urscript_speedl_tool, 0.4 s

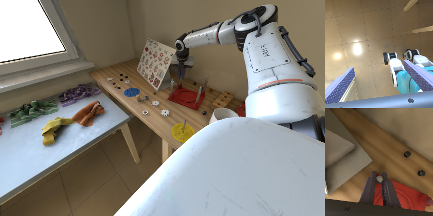R 134 364 711, 12 91 39, 96 -1 -28, 15. L -323 156 -146, 0 100 0, 70 0 72, 128. Base. Head -46 43. Camera 465, 0 68 73, 100 0 0

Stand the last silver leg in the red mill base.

speedl(in_tool([0.000, 0.000, 0.000, 0.00, -0.01, 0.00]), a=5) # right
rq_move(194) # right
speedl(in_tool([0.000, 0.000, 0.000, 0.00, 0.00, 0.00]), a=5) # left
rq_move(0) # left
set_base([0.000, 0.000, 0.000])
set_head([0.00, 0.00])
